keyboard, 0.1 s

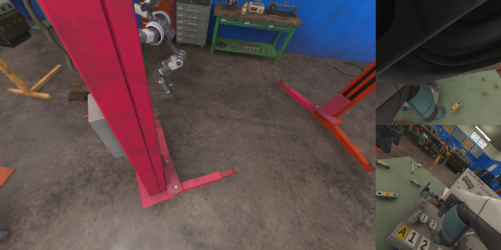R -858 1006 2141, 2 100 9, -99 1 12, 27, tips 22 25 153, 22 91 154, 9 54 92. L -946 925 1910, -3 100 9, -93 0 -37, 27, tips 21 -25 153, 22 -91 155, 9 -54 92. Base. Camera 1148, 5 80 60, 100 -6 0

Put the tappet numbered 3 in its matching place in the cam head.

R> d1 r15 w14 x1
